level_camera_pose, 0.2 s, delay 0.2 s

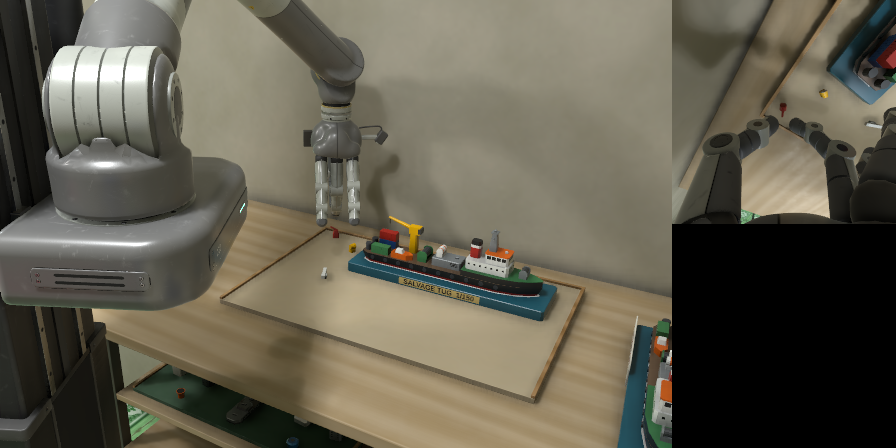R 4 480 1259, 0 100 -1, 4 -1 -100, 14, tips 0 -19 176, 30 125 156, 0 17 178, -30 123 159. Base. Camera 567, 0 39 92, 100 -1 0
R501620565500600499504499400014t500500500i500500500m500500500r500500500 B500500500

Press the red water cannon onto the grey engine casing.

R502627565501600500501500400013m500501500r500502498
